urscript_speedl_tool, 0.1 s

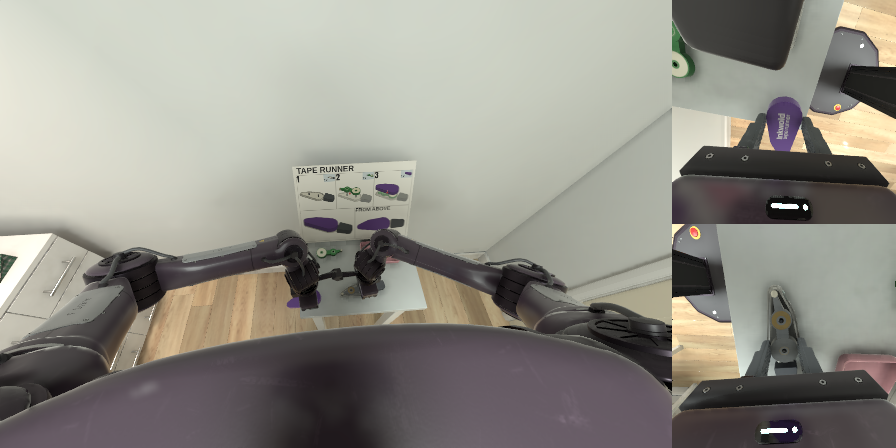R 90 768 229, 0 100 0, -19 0 98, 37. L -81 725 187, 0 100 0, 19 0 -98, 51. Base. Head -6 57. Camera 790, 0 84 54, 100 0 0

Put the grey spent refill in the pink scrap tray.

speedl(in_tool([-0.001, -0.004, -0.034, 0.00, 0.00, 0.00]), a=5) # right
rq_move(187) # right
speedl(in_tool([0.000, 0.000, 0.000, 0.00, 0.00, 0.00]), a=5) # left
rq_move(168) # left
set_base([0.000, 0.000, 0.00])
set_head([0.00, 0.00])
